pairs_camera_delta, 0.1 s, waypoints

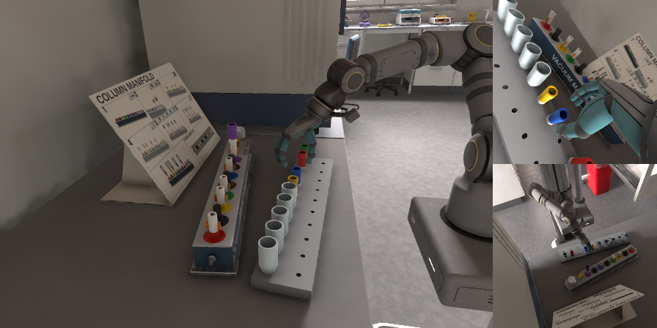R 118 -6 770, 3 90 44, -99 8 -9, 46, tips 12 10 104, 20 69 105, 6 68 105. Base. Camera 431, -4 -90 -44

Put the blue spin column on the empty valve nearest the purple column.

position x=+1 y=+22 z=+11 grip=-11 thumb thumb_x=+0 thumb_y=+6 thumb_z=+0 index index_x=+0 index_y=-5 index_z=+0 middle middle_x=+0 middle_y=-5 middle_z=+0 | base forward=+0 left=+0 turn_left=+0.0
